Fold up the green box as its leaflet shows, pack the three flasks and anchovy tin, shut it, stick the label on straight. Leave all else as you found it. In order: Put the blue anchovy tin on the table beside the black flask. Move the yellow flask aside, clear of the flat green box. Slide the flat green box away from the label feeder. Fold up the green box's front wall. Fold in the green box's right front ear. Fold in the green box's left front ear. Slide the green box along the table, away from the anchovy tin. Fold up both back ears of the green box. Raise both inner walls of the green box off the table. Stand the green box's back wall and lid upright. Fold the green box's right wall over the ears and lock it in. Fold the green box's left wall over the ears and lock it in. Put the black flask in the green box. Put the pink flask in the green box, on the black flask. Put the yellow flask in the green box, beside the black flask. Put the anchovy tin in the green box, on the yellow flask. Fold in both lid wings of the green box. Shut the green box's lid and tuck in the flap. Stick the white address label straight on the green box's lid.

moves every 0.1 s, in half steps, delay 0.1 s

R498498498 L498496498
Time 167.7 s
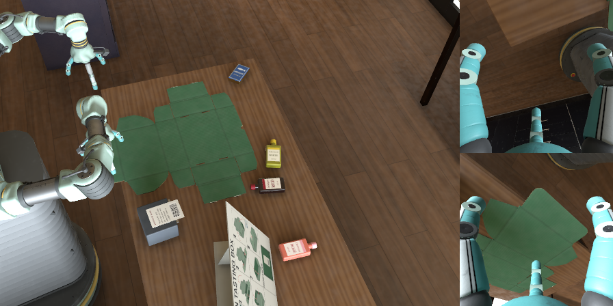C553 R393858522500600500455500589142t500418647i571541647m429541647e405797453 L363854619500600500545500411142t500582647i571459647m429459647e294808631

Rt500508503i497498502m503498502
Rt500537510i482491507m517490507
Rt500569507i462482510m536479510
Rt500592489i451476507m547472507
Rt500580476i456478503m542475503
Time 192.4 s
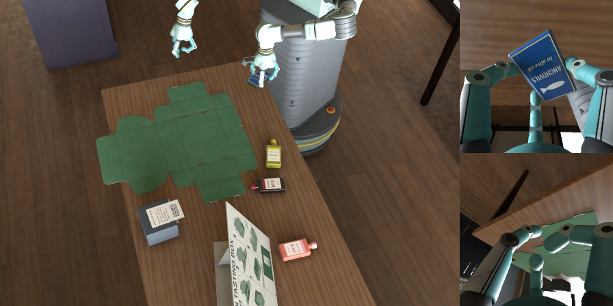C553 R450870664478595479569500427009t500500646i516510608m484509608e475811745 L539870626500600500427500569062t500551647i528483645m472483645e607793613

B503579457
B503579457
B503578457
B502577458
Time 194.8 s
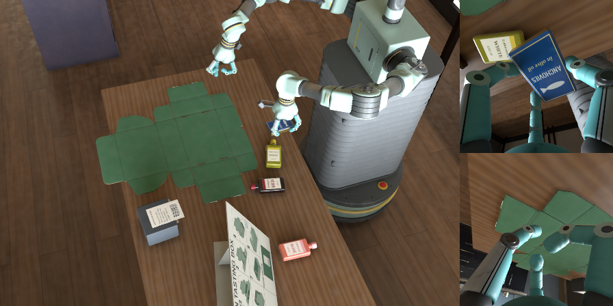C553 R489870637471595491530500405009t500500646i516510608m484509608e544811702 L553870564500600500464500593062t500551647i528483645m472483645e610793526

L545508385500504500500
L550510373
L550510371500504500500
L548510371500504500500
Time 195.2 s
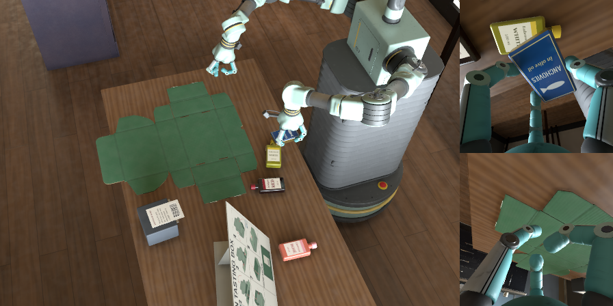C553 R489870636471595491531500405009t500500646i516510608m484509608e544811702 L558872550500600500466500594062t500551647i528483645m472483645e619794519

L548510373498504500500
L548510373498506500500
L547516381e561534462
L542522391500504500500
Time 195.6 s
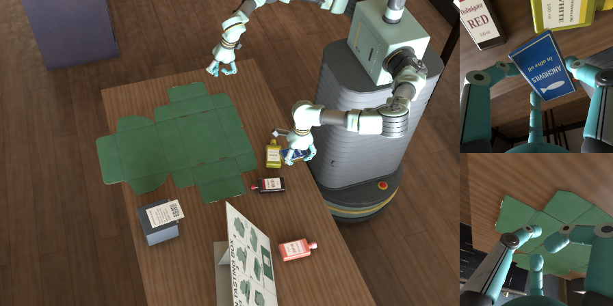C553 R489870636471595491530500405009t500500646i516510608m484509608e544811702 L565874530500600500468500595062t500551647i528483645m472483645e631797511

L535536412
L527548432500502500500
L517558457498502500500
L512562477
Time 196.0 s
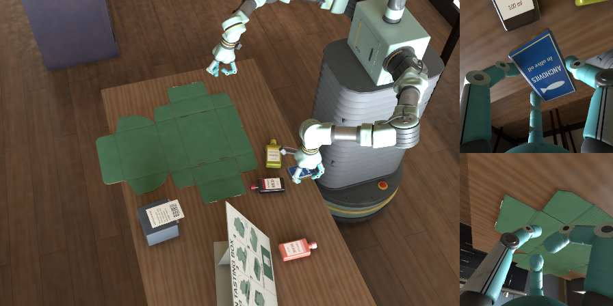C553 R489870636471595491530500405009t500500646i516510608m484509608e544811702 L571880513500600501470499595062t500551647i528483645m472483645e640805505

L505558490
L504550498
L502532502
hold
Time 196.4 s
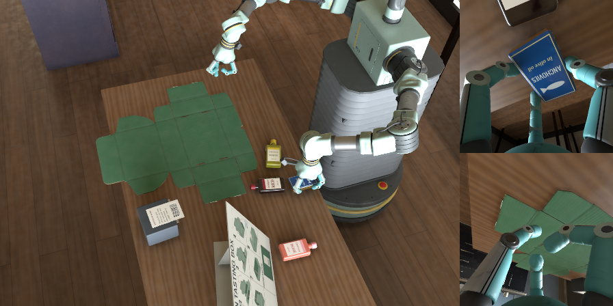C553 R489870636471595491530500405009t500500646i516510608m484509608e544811702 L572889511500600500470500595062t500551647i528483645m472483645e639808505

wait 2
L502496502
hold
Lt500488499i496506499m503506499
Lt500499500i499500500m501500500
Lt500502500i501499500m499499500
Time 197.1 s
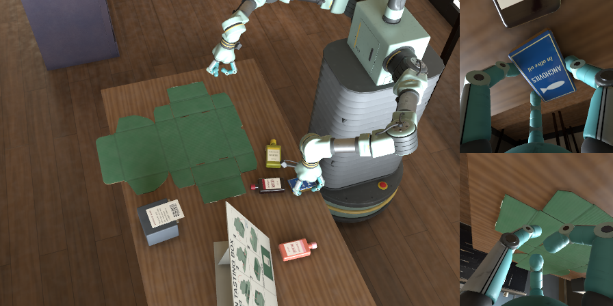C553 R489870636471595491530500405009t500500646i516510608m484509608e544811702 L572891511500600500470500595062t500551647i528482646m472482646e639809505

Lt500503500i503499500m497499500
Lt500503500i504499500m496499500
Lt500507500i513495500m488495500
Lt500509500i517492501m484492501
Lt500505500m486493501
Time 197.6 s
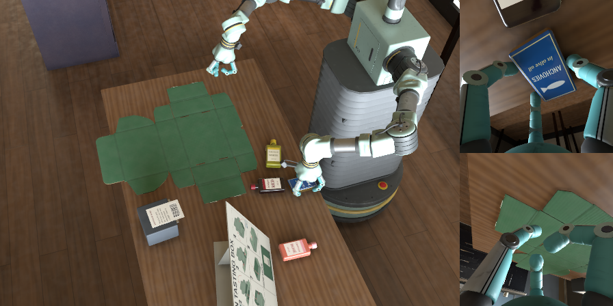C553 R489870636471595491530500405009t500500646i516510608m484509608e544811702 L572891511500600500470500595072t500556647i532480646m468480646e639809505

Lt500499499
Lt500495500m496498500
Lt500494500
Li501500500
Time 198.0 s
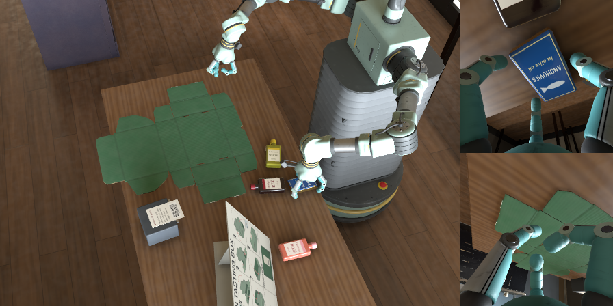C553 R489870636471595491530500405009t500500646i516510608m484509608e544811702 L572891511500600500470500595094t500558646i546473647m454473647e639809505

Lt500497500
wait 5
L500496504
hold
hold
hold
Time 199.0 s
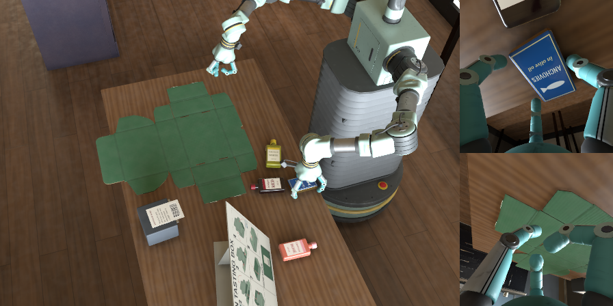C553 R489870636471595491530500405009t500500646i516510608m484509608e544811702 L572891511500600500470500595092t500555647i546473647m454473647e639809505

hold
L500470506500496500500t500504500i504497500m496498500
L495446512500490500500
L488434523500482500500i504498500m496498500
L484442533500472500500
